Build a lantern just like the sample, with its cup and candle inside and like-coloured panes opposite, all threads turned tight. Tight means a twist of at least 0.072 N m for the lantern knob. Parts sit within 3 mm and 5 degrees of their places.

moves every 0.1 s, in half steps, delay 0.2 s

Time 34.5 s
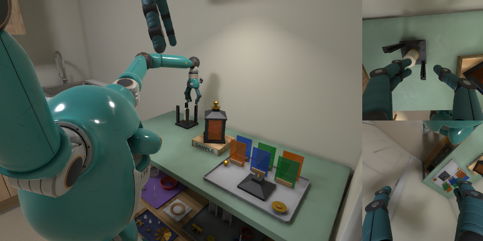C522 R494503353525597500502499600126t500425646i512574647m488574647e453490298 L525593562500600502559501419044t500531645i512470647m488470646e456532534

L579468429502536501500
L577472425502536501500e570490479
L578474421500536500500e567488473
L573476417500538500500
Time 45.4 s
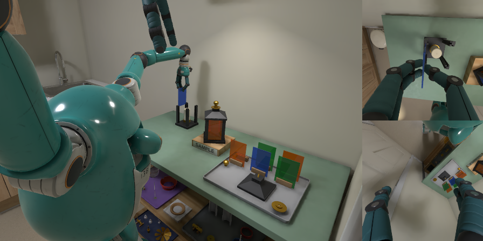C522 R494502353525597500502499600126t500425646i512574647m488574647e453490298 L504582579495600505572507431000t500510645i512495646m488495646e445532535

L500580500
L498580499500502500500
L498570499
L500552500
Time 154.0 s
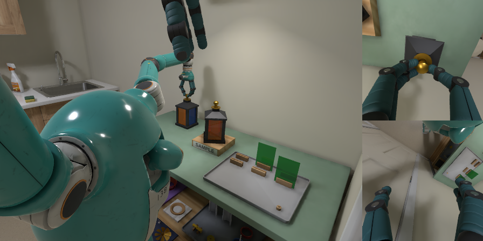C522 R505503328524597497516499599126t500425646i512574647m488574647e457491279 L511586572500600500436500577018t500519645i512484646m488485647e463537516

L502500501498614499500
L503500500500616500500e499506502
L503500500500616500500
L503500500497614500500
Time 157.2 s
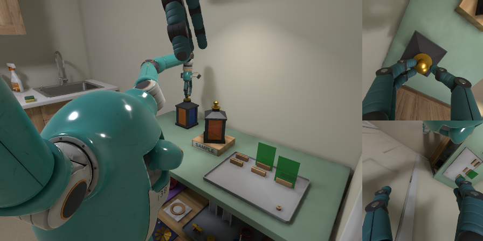C522 R504502328524597497516499599126t500425646i512574647m488574647e457490279 L512587572500600500493500400029t500524645i512478646m488478647e462540516

L500500500503390500500
L502500501500390500500
L502500501500392500500e504500501
L500500500502392501500
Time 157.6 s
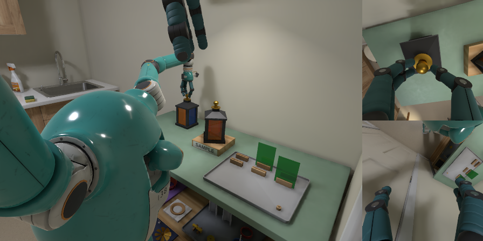C522 R504503328524597497516499599126t500425646i512574647m488574647e457491279 L512586572500600500568500427031t500524645i512477646m488476647e463539516

L500500500503392500500
L500500503503392500500e500500500
L499500502501390498500
L500500500500390500500
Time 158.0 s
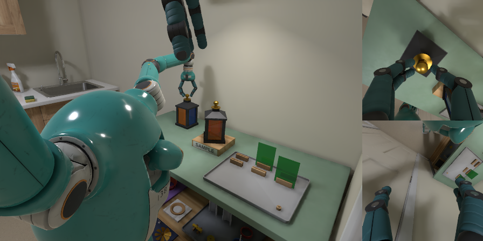C522 R504503328524597497516499599126t500425646i512574647m488574647e457490279 L512586572500600500600500499031t500524645i512477646m488476647e463539516

L499500502500392500500e503500500
L499500502500392500500
L499502502502390501500
L500500500502392501500e498498499
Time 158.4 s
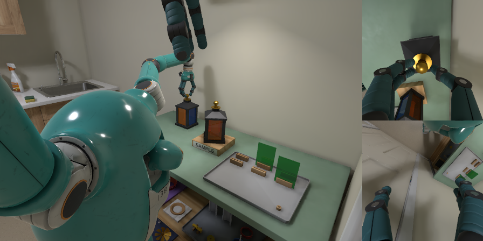C522 R505503328524597497516499599126t500425646i512574647m488574647e457491279 L512587572500600500569500573031t500524645i512477646m488476647e464538516

L498500499501392498500
L497500500501392498500
L497500500502390501500e500500500
L500500500502390501500
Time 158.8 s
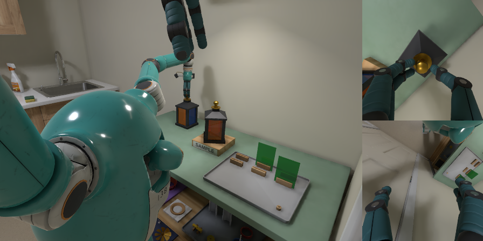C522 R504502328524597497516499599126t500425646i512574647m488574647e457490279 L512587572500600500494500600031t500524645i512477646m488476647e463537516

L500500500501392498500
L498500499501394498500e497498500
L498500499500408500500
L501500498500430500500
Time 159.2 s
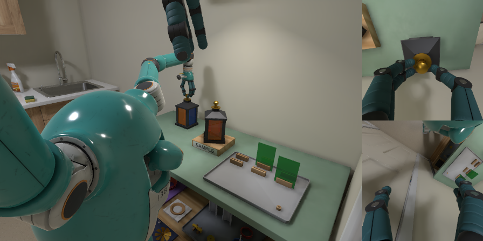C522 R505502328524597497516499599126t500425646i512574647m488574647e457490279 L511587572500600500423500564031t500524645i512477646m488476647e462537516

L501500498500462500500
L500500500500488500500
L499500502500498500500
L500500500
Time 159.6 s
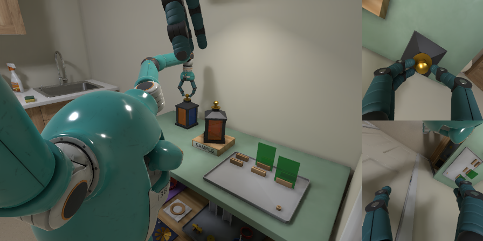C522 R504502328524597497516499599126t500425646i512574647m488574647e457491279 L511587572500600500403500526031t500524645i512477646m488476647e463536516

hold
Lt500496500i500504500m500505499
L499500502500498500500t500495500i500505500m500506499
L499498502500496500500t500495500m500506500
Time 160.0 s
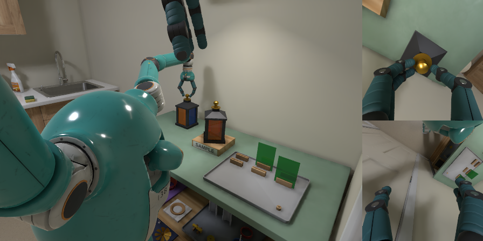C522 R504502328524597497516499599126t500425646i512574647m488574647e457491279 L511587572500600500403500526030t500524645i512477646m488477647e463536516

Lt500495500i500505500m500505500
L500500500500504500500t500495500i500505500m500504500
L500500500500528500500t500501500i500501500m500505500
L500500500500554500500t500497499i500502499m500502499e500508503
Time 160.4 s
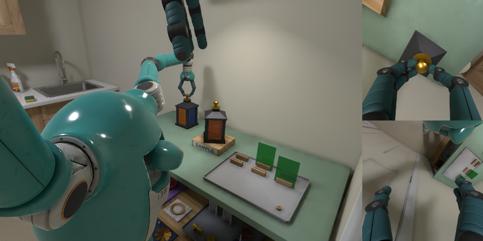C522 R504502328524597497516499599126t500425646i512574647m488574647e457491279 L511586572500600500403500525020t500519646i512482647m488483647e463536516

L500502503499580502500t500493497i500504498m500504498
L500502503497600500500i500505498
L502500501498608499500e500504503
L502500501500610500500t500493498i500506498m500505499
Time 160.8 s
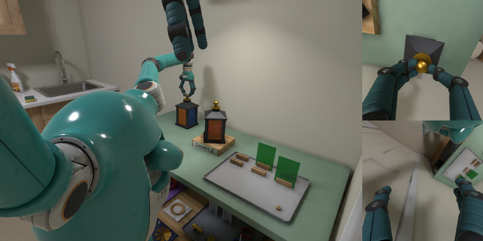C522 R504502328524597497516499599126t500425646i512574647m488574647e457491279 L511587573500600500432500573018t500518645i512482647m488484646e464537516

L500500500500610500500t500492497i500507498m500505498
L501500498500610500500m500506498e502504501
L503500500500610500500
L503500500499610502500
